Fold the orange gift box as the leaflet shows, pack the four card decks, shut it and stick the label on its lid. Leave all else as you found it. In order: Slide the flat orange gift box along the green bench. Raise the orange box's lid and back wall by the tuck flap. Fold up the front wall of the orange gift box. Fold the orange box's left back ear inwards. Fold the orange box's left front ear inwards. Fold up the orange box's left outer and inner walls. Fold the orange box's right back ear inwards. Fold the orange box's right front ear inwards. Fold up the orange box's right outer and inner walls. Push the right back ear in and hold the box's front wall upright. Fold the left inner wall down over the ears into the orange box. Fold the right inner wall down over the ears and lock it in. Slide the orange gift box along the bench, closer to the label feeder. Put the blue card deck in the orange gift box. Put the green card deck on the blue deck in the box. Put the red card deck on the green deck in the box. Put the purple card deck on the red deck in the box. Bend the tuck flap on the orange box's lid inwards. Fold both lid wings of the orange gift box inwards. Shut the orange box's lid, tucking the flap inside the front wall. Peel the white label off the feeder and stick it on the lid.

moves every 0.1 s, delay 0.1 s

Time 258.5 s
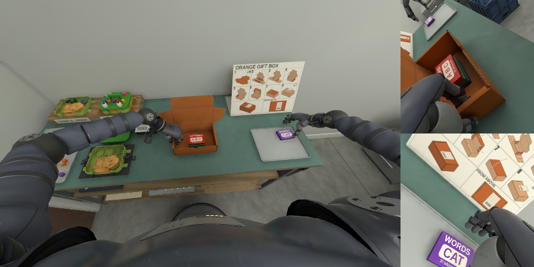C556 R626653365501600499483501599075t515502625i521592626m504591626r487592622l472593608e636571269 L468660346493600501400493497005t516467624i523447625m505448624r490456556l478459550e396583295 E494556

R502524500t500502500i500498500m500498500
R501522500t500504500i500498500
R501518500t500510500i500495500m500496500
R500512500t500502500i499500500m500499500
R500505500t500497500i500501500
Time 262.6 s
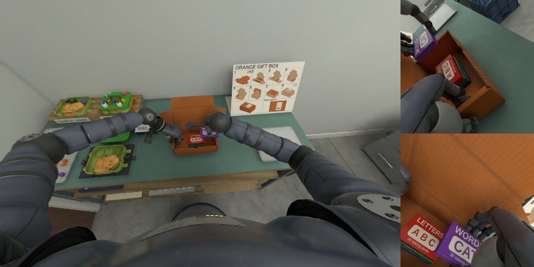C556 R506641351500600499490501599055t516511624i521581625m504582625r488581622l472578610e582611302 L468660346493600501400493497005t516467624i523447625m505448624r490456556l478459550e396583294 E494556

R471517499
R487524501e489506497
R497523501e498504496
R501517500e501503496
R501511500
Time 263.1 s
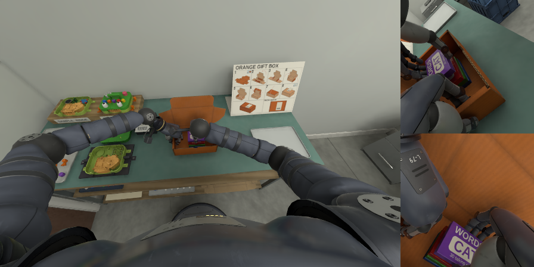C556 R495651351501600499490501599055t516511624i521581625m504582625r488581622l472578610e575614302 L468660346493600501400493497005t516467624i523447625m505448624r490456556l478459550e396583294 E494556

R500508500
R500505500500501500500
hold
hold
Rt500514499i499493500m500496500r500498500
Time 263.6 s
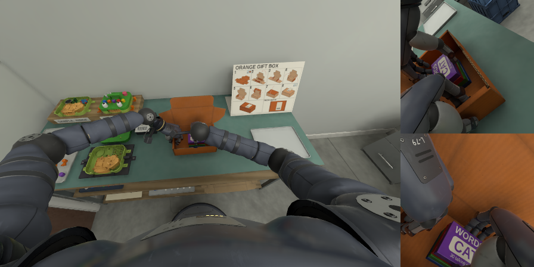C556 R495654351500600499491501600058t515510624i521583625m504583625r487582622l472579610e574614301 L468660346493600501400493497005t516467624i523447625m505448624r490456556l478459550e396583294 E494556

Rt500505500i500498500m500499500r500499500
Rt500499500i500501500m500501500r500501500l500501500
Rt500498500i500502500m500502500r500502500l500503500
Rt500497500i500503500m500503500r500504500l500504500 Lt500483494i499507498
Rt500496500i500504500m500504500r500505500
Rt500492500i500508500m500508500r500509500l500509499
Rt500494500
Rl501506499
hold
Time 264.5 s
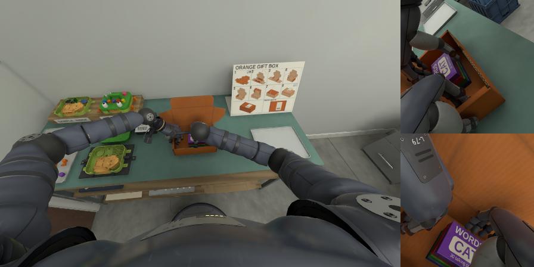C556 R495654351500600499491501600073t515502624i521590625m504590625r487591622l472589609e574614301 L468660346493600501400493497005t516467624i524447626m505448624r490456556l478459550e396583294 E494556

R500499499l500502499
Rl499503499
R500497500l500502499
R501489499l500502500
R500480498l500500501
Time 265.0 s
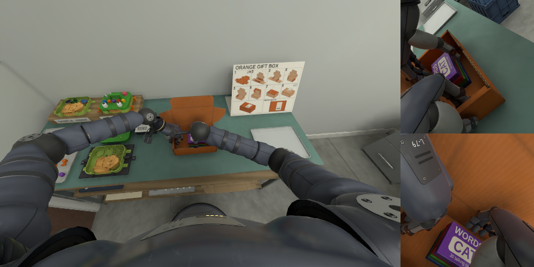C556 R496652351500600499491501600075t515501624i521592625m504592625r487593622l473593608e574614301 L468660346493600501400493497005t516467624i524447626m505448624r490456556l478459550e396583294 E494556

R500472496
R500468495l500499500
R501478497l500501500
hold
R500499500
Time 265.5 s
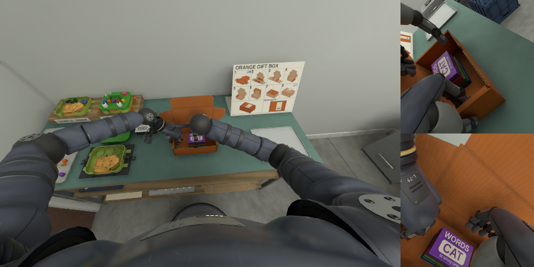C556 R496640349500600499491501600075t515501624i521592625m504592625r487593622l472592608e574612304 L468660346493600501400493497005t516467624i524447626m505448624r490456556l478459550e396583295 E494556

hold
R500497499501500501500t500504500i500496500m500496500r500497500l500493501
R501482497506499504500t500512500i500488500m500488500r500489500l500485501e508496502 Lt500484495m500507496
R501466495511498507500t500512500i500488500m500488500r500489500l500485501e513494502
R501455494513498509500t500511500i500488500m500488500r500489500l500488500e514494501 Lt500485495
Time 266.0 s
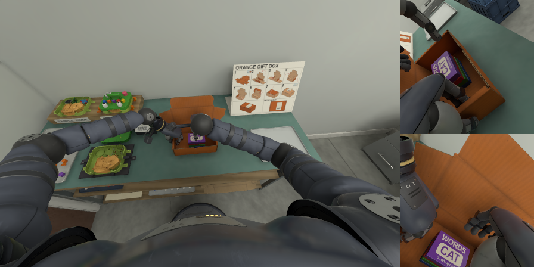C556 R496632349494600508489491599056t515511624i521581625m504582625r487584622l472579609e577610304 L468660346493600501400493497005t516467624i524447626m505448624r490456556l478459550e396583294 E494556

R502451495514498510500t500510500i500488500m500488500r500488500l500494500e512494501
R500450498514498510500t500510500i500489500m500489500r500488500l500495500e509493504 Lt500485495
R499450503513498509500t500510500i500494500m500495500r500494500l500496500e505491507 Lm500506497
R498450509512498508500t500500499r500495500e501488510 Lt500486495
R497454515510499507500t500504499i500495499m500497499e499487512
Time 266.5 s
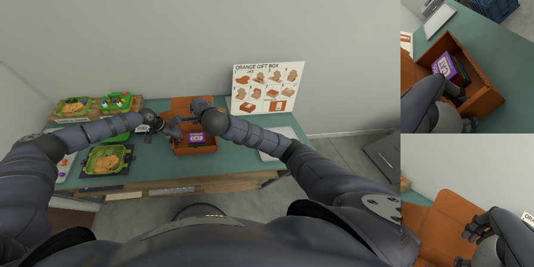C556 R495607349478593530489467594030t515524625i521569626m504569625r487571622l472571609e581607306 L468660346493600501400493497005t516467624i524447626m505448624r490456556l478459550e396583295 E494556

R496466529507499505500t500501500i500499500m500499500e498487512
R495483540505499504500t500507499i500497499m500498499e499489509
R497504536t500511498i499496499m500498500
R499520524502500501500t499500500i499500500m499500500
R500526512t500502500i500499500m500499500
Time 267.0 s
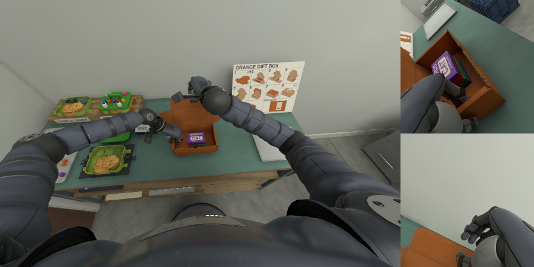C556 R493599367471587539491456590019t515531623i520564624m504567625r487568622l472570609e581602310 L468660346493600501400493497005t516467624i524447626m505448624r490456556l478459550e396583294 E494556

R500523504t500495502i501504501m500501501
R500514500t500497501
hold
hold
hold
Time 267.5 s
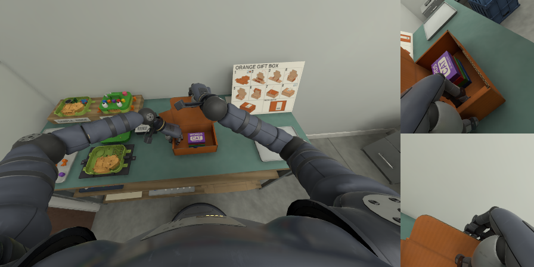C556 R493605368470587540491456589026t515526624i521568625m504568626r487568622l472570609e582605307 L468660346493600501400493497005t516467624i524447626m505448624r490456556l478459550e396583294 E494556

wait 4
Rt500505500i500495500m500494500r500494500l500495500
hold
Rt500505500i500495500m500494499r500494499l500495500
Rt500504500i500495500m500494499r500494499l500495500
Rt500504500i500495500m500494500r500494500l500495500
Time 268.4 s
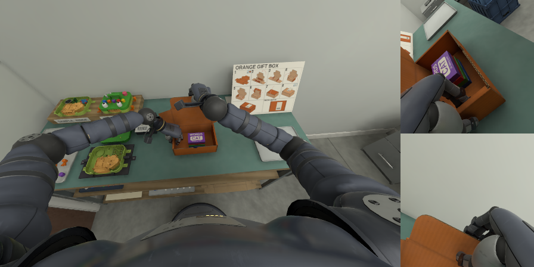C556 R493605368470587540491456589014t515532624i521562626m504560625r487560621l472564609e582605307 L468660346493600501400493497005t516467624i524447626m505448624r490456556l478459550e396583294 E494556

Rt500504500i500494500l500495500
Rt500504500i500494500m500495500r500495500l500495500
Rt500505500i500494500m500494500r500494500l500495500
Rt500505500i499494500l501495500
Rt500501499i499498499m500500499r500496500l501494500
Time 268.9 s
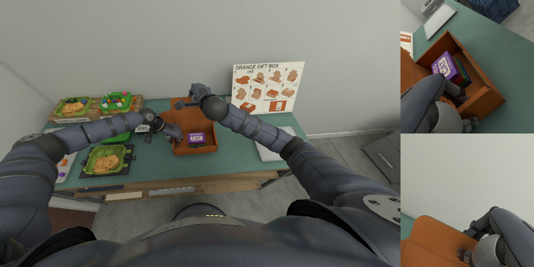C556 R493605368470587540491456589002t515537625i522555627m504552626r487552622l472556609e582605307 L468660346493600501400493497005t516467624i524447626m505448624r490456556l478459550e396583294 E494556

Rt500507498i499495498m500500499r500496500l500494500
Rt501513495i499492496m500498498l500496500
Rt502518494i500494497 L500499500
Ri500496498
R501501499504500501500i500497498r501498499
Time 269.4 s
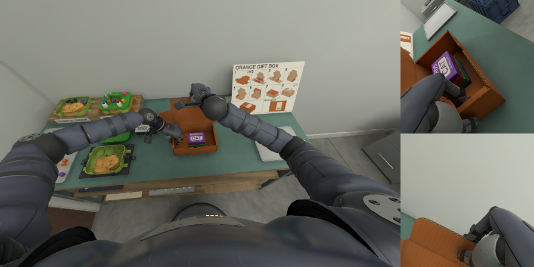C556 R493605368471587540491456589000t515535625i521551626m504550624r487549622l472551610e582605308 L468660346493600501400493497005t516467624i524447626m505448624r490456556l478459550e396583295 E494556

R500502497510500501500i500497498
R500503495515500501500
R501503493517500502500e510512483
R501504491518500502500t502517494i499496497e510513481
R501506491519500502500e509515478
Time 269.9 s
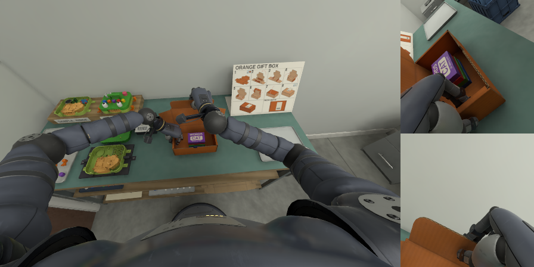C556 R493606366469574560492435576001t515536625i521553626m504550624r488549622l472551610e586611300 L468660346493600501400493497005t516467624i524447626m505448624r490456556l478459550e396583295 E494556

R501507491520500502500e507516477
R501508491520500503500e505515477
R501509491519501503500t501515495m500498499l501496499e503514478 Lt501486496
R501511492519501503500
R500513493518500503500
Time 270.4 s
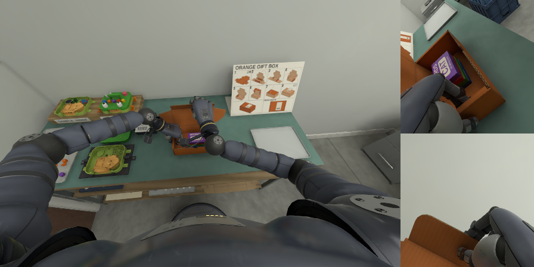C556 R493607362467550580494414551000t516537624i520553625m504551624r488549622l472553610e589616292 L468660347493600501400493497005t516467624i524447626m505448624r490456556l478459550e396583295 E494556

R500515493517500503500
R501516494516501503500t500513495m500496498r500496498l502496498 L500499500
R501517495516500503500
R500519496515500503500
R500520498515500502500t500511496r502494497
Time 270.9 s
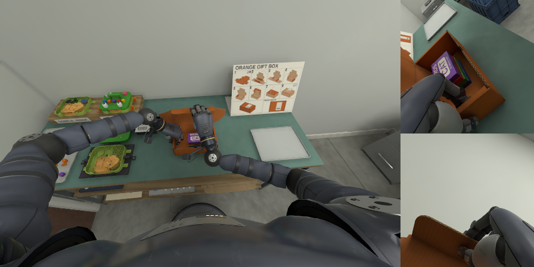C556 R494613358465518592498402518000t515539624i520553625m503552624r486551623l472552610e587621285 L468660346493600501400493497005t516467624i524447626m505448624r490456556l478459550e396583295 E494556

R500519500515500502500
R500518502515500503500i500496499l501498499
R500515502512500502500
Rr501494497l500499500
hold
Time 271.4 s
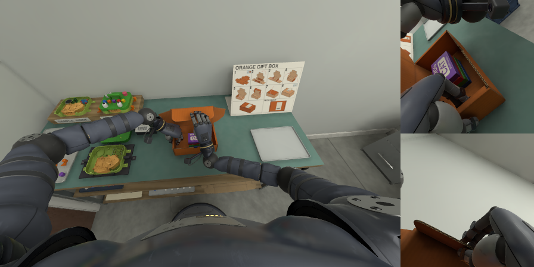C556 R493619358465495594500400495000t515538624i521552625m503552624r487552623l472550609e582622287 L468660346493600501400493497005t516467624i524447626m505448624r490456556l478459550e396583295 E494556

hold
R501503501499499501500 Lt501493498i499504498m500503498
Lt500499500i500501500m500501500
Lt500502500i500499500m500499500
L500499500t500503500i500497500m500497500
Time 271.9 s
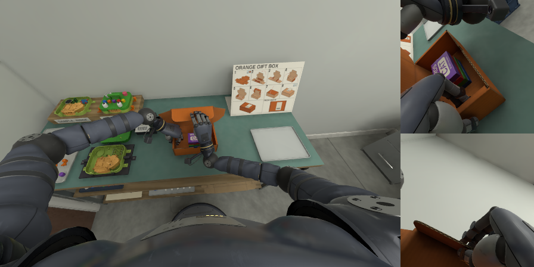C556 R493619358465495593500400495000t515538624i521552625m503552624r487552623l472550609e582622287 L468660346493600501400493497008t516468625i524445626m506447625r490456556l478459550e396583295 E494556

Rt500513496i500498500m501495498l500499500 Lt500504500i500496500m500496500
Lt500507499i500489499m500490500r500501502l500501501
Lt499514500i499484500m500482501r500502505l501501503
Lt499510500i500485500m500484501r500501503l501502506
Lt499505500i500490500r500502505l501501504
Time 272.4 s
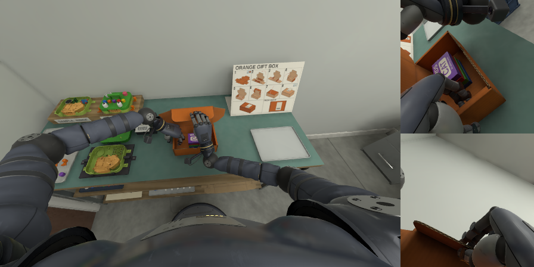C556 R493619358465495593500400495000t515538624i521552626m504552624r487552623l472550610e582622287 L468660346493600501400493497037t515481625i523429626m506429625r490458560l478460553e396583295 E494556

Lm501496500r500500503
Lr500500503l500500502
Lr500500502
Lr500500503
L500500501r500501503l501500502
L500494497r500501504
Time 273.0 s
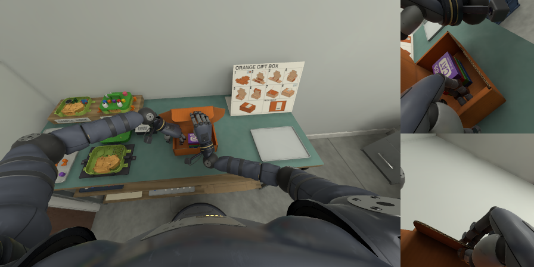C556 R493619358465495593500400495000t515538624i521552626m504552624r487552623l472550610e582622287 L468660346493600501400493497042t515482624i524425626m506425625r490459563l478461557e396583295 E494556

L499483490r500501504
R501502501 L495474486499497499500r500501501l500500501
L491471486497492496500
L488475490495488494500r500500499
L486483495495486493500
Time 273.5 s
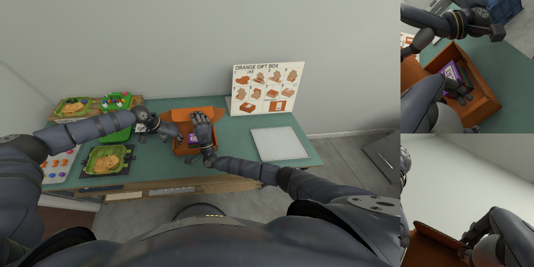C556 R493619358464495593500400495000t515538624i521552626m504552624r487552623l472550610e582622287 L465648340497600498401497489042t515482624i524425626m507425625r490460567l478461559e386577288 E494556

L486488498494485493500
L486490498494485493500
L486489498494484493500e485493482
L486489499494484493500e486493483
L488489501495485492500e488496483
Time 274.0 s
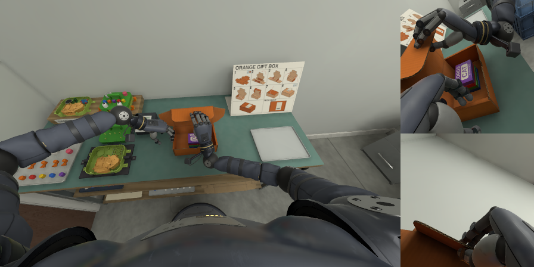C556 R493619358464495593500400495000t515538624i521552626m504552624r487552623l472550610e582622287 L459642338511599490407506463042t515482624i524425626m507425625r490460567l478461559e379575280 E494556

L489489502495485492500e489496483
Rt501513495i500498499m500494497l499500500 L489488503494485493500
L490489504494485493500
L492489506495484493500
L493488508494484493500
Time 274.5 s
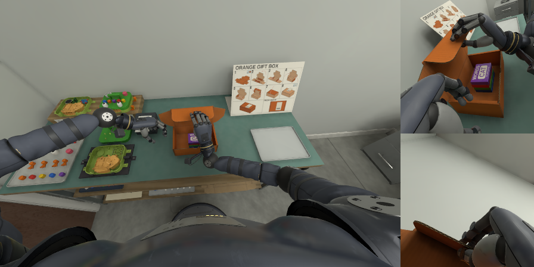C556 R493619358465495593500400495000t515538624i521552625m504552624r487552623l472550610e582622287 L452634339530594486426514434042t515482624i524425626m507425625r490460567l478461559e373572270 E494556

L495487510494485493500
L496487512495485493500
L497488513495485493500
L497488514495484493500
L497488514494484493500
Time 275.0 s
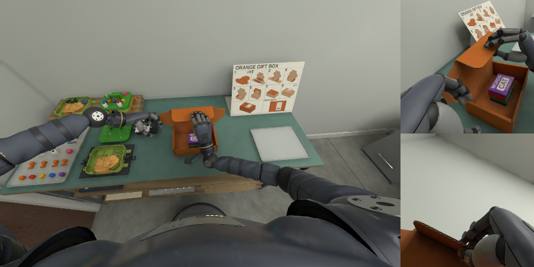C556 R493619358465495593500400495000t515538624i521552625m503552624r487552623l472550610e582622287 L450627345547587488451515414042t515482624i524425626m507425625r490460567l478461559e371570267 E494556

L497487513494485493500
L497487514495485493500e498490500
L498488513495484493500e498488501
L498487513495484492500
L498488513495485492500
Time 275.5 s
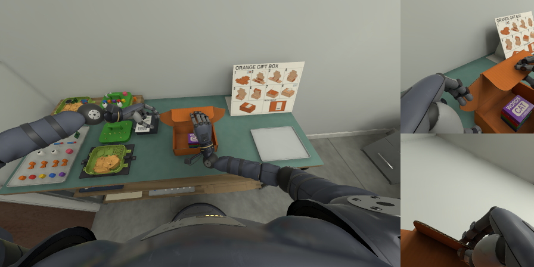C556 R493619358465495593500400495000t515538624i521552625m503552624r487552623l472550610e582622287 L449619353561579496481510402042t515482624i524425626m507425625r490460567l478461559e370565267 E494556

L498488514494485493500
L498488515494484493500
L502493516495486494500
L507502518497491496500
L508506516498495498500
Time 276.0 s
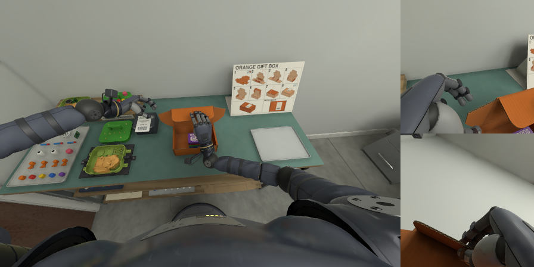C556 R493619358465495593500400495000t515537624i521552625m503552624r487552623l472550610e582622287 L449614361571570507508501400042t515482624i524425626m507425625r490460567l478461559e372564271 E494556

Ri500499499m501494496r501494497l500499499
hold
L500500500
hold
hold
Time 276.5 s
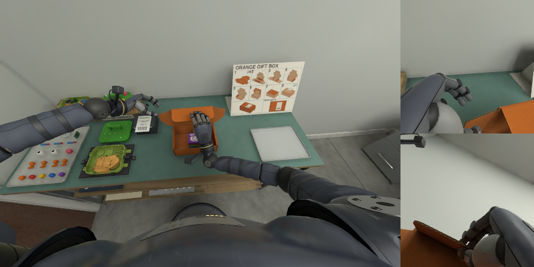C556 R493619358465495593500400495000t515538624i521552625m504552623r487552622l472550609e582622287 L451615364571570508511500401042t515482624i524425626m507425625r490460567l478461559e373565273 E494556

hold
L501501501
L501502501
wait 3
Lt500501500i500499500m500499500
Lt500507502i500491502m500495501r500501504l501501501
Lt500518501i499482501m499485501r499499525l501502515
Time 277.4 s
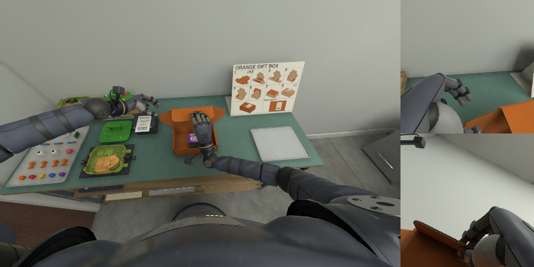C556 R493619358465495593500400495000t515538624i521552625m504552623r487552622l472550609e582622287 L451615364571570508511500401043t515482624i524424626m507425625r490460567l478461559e373565273 E494556

Lt500525499i498475498m498476500r497473550l499490538
Lt500523497i497482498m498475499r497440548l494458546
Lr499442527l492436526
Li499495499r500460504l492447504
Lr500484498l499475494
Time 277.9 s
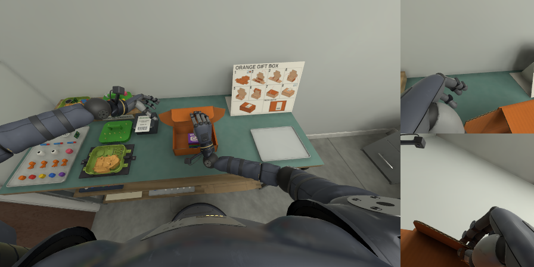C556 R493619358465495593500400495000t515538624i521552625m504552623r487552622l472550609e582622287 L451615364571570508511500401096t515511623i521397625m504395626r487405623l472412608e373565273 E494556

Lr500492499l501492496
Ll501496498
R501502501498500501500t500506498i500499500m500497499r500497499l501500500 Lt500487501i500508501m500508500r500510500l500504502
R501500501496500500500t500501500i500499500m500499500r500499500l500500501 Lt500483502i500512501m500512500r500512500l500508504
R501497501494499500500t500499500i500502500m500501500r500501500l500501500 L500500501t500485501i500511500m500512500r500511500
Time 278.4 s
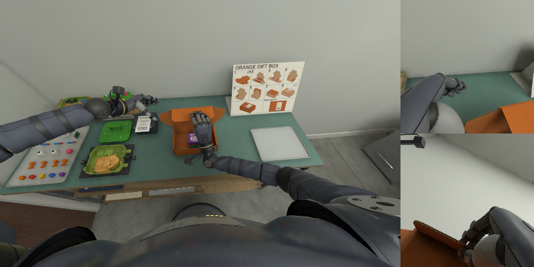C556 R493619358465496593500400495000t515537624i521552625m504552624r487552622l472550609e582622287 L451615364571570508511500401096t515509624i521397625m504396625r488396622l472397603e373565273 E494556

R501495501491499500500t500498500i500503500m500503500r500503500l501500499 Lt500488500i500506499m500512500r500512500l501505503
R501493501488500499500t500496500i500505500m500504500r500504500l499504499 Lt500489500i500508499m500512500r500512500l501509503
R501490500486500499500t500492500i500509500m500508500r500511499l498514501 Lt500488500i500511500m500512500r500511500l500512503
R501486493486500499500t500485500i500515500m500516501r501522500l500523500e511498493 Lt500496500i500511500m499512500r500511500l500513501
R502479485486500499500t500486500i500517501r501517499l502525499e512499491 Lt500498500i500510500m499505500r500505500
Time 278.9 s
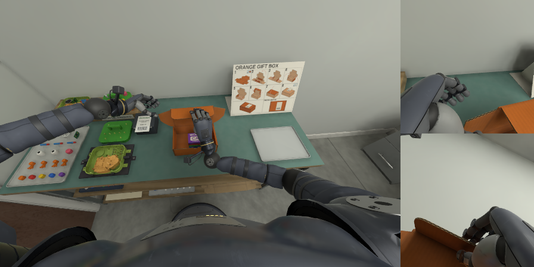C556 R493616358464514592498401514010t515532625i521558625m504558624r487558622l472557609e586622284 L451615364571570508511500401056t515487625i521415625m505417625r488416622l473414610e373565273 E494556

R505475479485499500500m500513501r500511499l500511499e514499489 Lt500498500i500505500m500505500r500505500l500504498
R511475477486499500500i500506500r500503499l500504500 Li500504500
R517481483486498502500 Lt500501500i500501500m500501500
R523490495484496504500 Lt501496499i500504499m500502499
R526496504483495504500 Lt500498500i500501500m500501500
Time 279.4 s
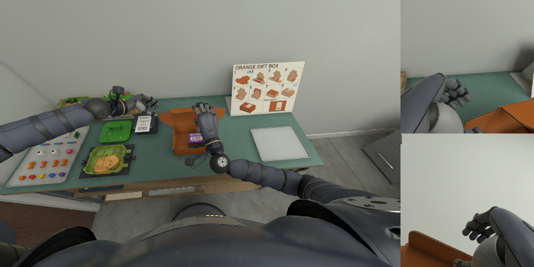C556 R499605348461541583498410544042t515519625i521575625m504575625r488576621l472578609e599618279 L451615364571570508511500401045t515484625i521425626m504424625r488424622l473422609e373565273 E494556

R526498507484496504500 Lt500496500i500502500m500501500
R526499507484496505500e531472504 Lt499500500i500499500m500499500
R526498506484496505500 Lt500501500
R527498506483496504500 Lt500501500
R527499507483495504500
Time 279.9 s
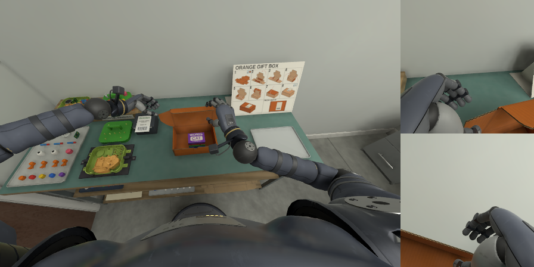C556 R513605350451560563500428569042t515518625i521575625m504576625r488576621l472578609e616602280 L451616364571570508511500401041t515482624i521426625m504425625r488424622l473422609e373565273 E494556

R526500508484495505500
R524500509484496505500
R522501511483496504500
R521503514483496504500
R518505517483496505500
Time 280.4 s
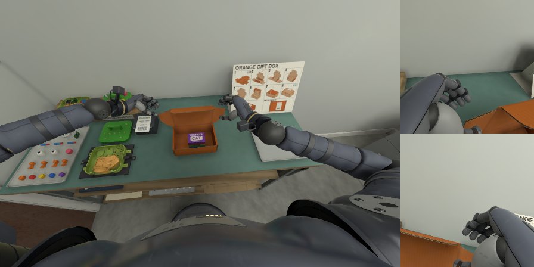C556 R526605355441572537498453588042t515518625i521575625m504576625r488576621l472578609e628583279 L451616364571570508511500401042t515482624i521425625m504425625r488424622l473422609e373565273 E494556

R516506519483495505500
R514507521483495504500
R512508524483496504500
R511509524483496505500
R510509524484496505500
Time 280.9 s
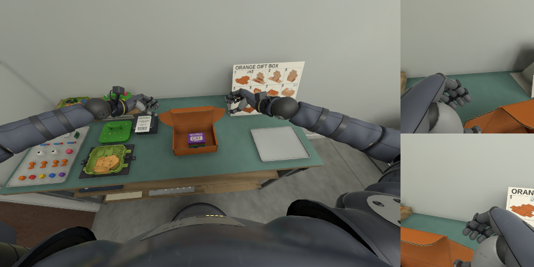C556 R534609366433574508493483598042t515518625i521575625m504576625r488576621l472578609e629571286 L451616364571570508511500401042t515482624i521425625m504425625r488424622l473422609e373565273 E494556

R504510521487497504500
R494514514491498502500
R490514508495499501500
R493508503
hold
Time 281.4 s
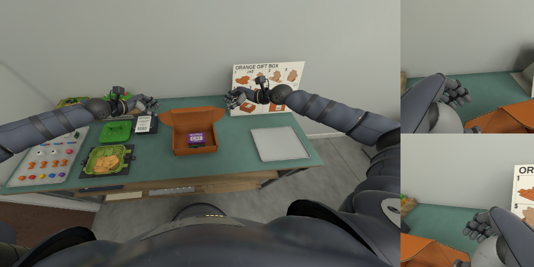C556 R533616374429570492489501599042t515518625i521575625m504576625r488576621l472578609e624573294 L451616364571570508511500401042t515482624i521425625m504425625r488424622l473422609e373565273 E494556

hold
hold
hold
hold
R500500500
L500499499
